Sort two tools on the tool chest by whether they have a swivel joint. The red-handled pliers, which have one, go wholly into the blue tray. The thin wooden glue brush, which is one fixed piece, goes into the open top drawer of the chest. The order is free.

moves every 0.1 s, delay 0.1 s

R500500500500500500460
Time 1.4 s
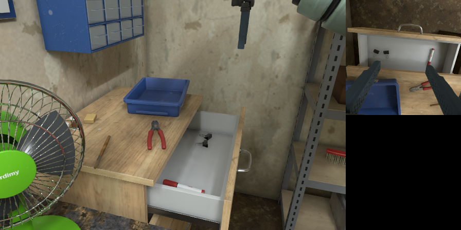C525 R552535450500600500471500404080e519482383

R495503498500502500500
R486507494500505500500
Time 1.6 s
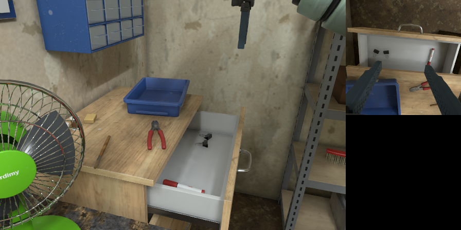C525 R552536450500600500471500404069e519482383

R475513490500508500500
R465519486500511500500
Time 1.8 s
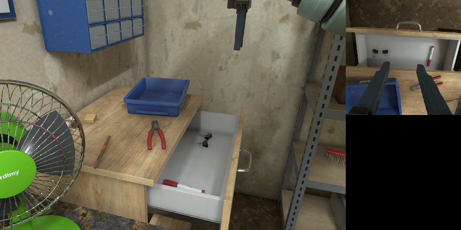C525 R548538448500600500466500406041e517484381

R459523484500514500500
R456523483500515500500e485517471
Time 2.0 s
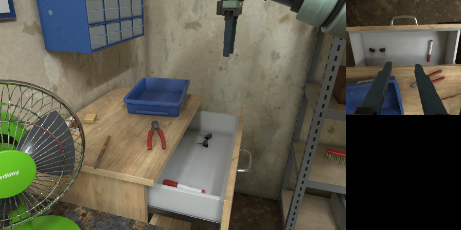C525 R539542445500600500457500410040e514487376

R455524482500515500500e488514472
R455524482500515500500
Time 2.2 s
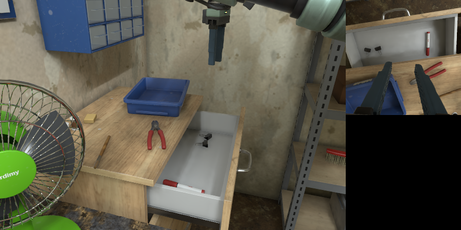C525 R529548441500600500447500415040e510491370

R455524482500515500500
R455524483500515501500
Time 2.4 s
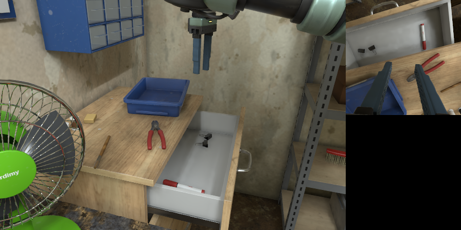C525 R519553436501600500437501422040e508495364

R455523483500515501500
R456523482500515500500e497511481
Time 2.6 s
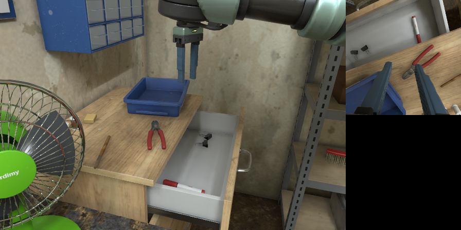C525 R509559433500600500429500430040e507499358

R456524482500515500500
R455524483500516501500
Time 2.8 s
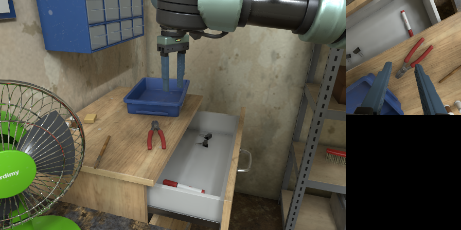C525 R499564428501600500421501438040e506502354

R455523483500516501500
R456523483500515501500
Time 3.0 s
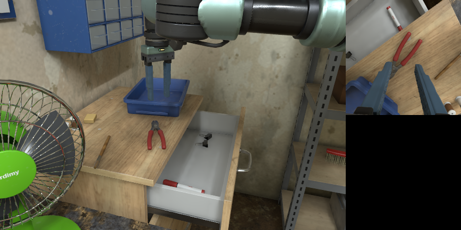C525 R489569424501600500414501449040e505505351

R456524482500515501500e500510496
R455524482500515501500e500509501
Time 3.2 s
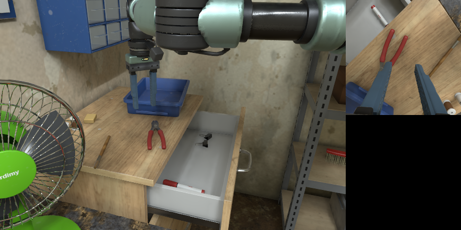C525 R479575421500600500409500459040e505509350

R456525483500516500500
R457527483500517500500
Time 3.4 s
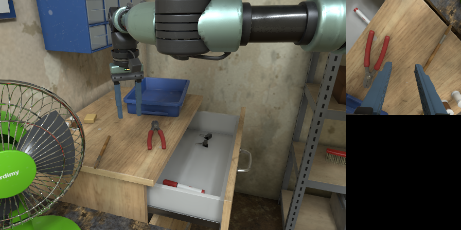C525 R469580416501600500405501469040e505511350

R463529486500516501500
R471530490500516501500
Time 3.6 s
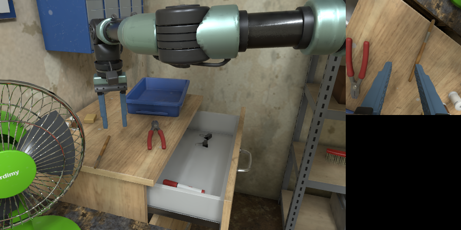C525 R460586412501600500402501482040e506514353

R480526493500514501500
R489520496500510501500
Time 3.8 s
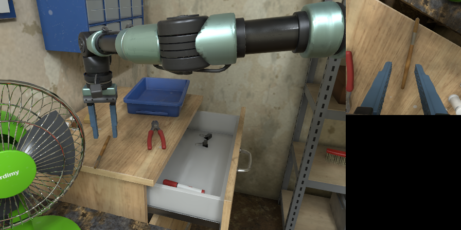C525 R454593410501600500400501493040e506518357

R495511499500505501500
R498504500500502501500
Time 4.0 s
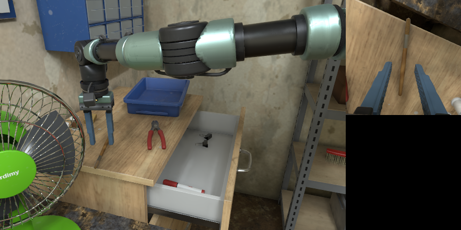C525 R452597409501600500400501500040e507521359

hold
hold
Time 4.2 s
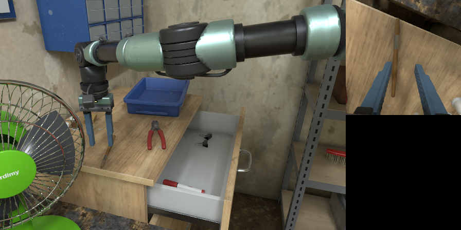C525 R452597409500600500400500501040e507521360

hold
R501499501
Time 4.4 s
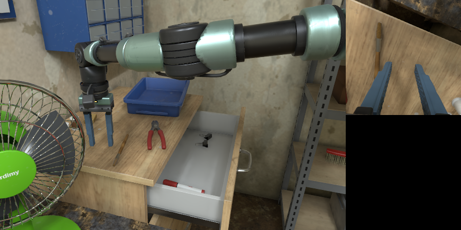C525 R452597409500600500400500501040e507521360

R508499502500501500500
R517500503500502500500
